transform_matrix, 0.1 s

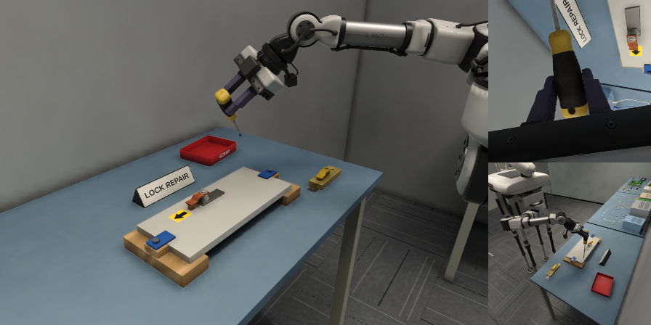R 766 37 243, 49 51 -71, -85 11 -51, 32. Base. Camera 163 506 459, 68 -59 -43, -65 -76 1
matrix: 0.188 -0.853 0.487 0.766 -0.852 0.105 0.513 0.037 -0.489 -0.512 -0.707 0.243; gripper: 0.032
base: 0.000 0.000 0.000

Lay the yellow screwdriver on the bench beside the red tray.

matrix: 0.282 -0.832 0.477 0.775 -0.893 -0.046 0.448 0.017 -0.351 -0.553 -0.756 0.242; gripper: 0.000
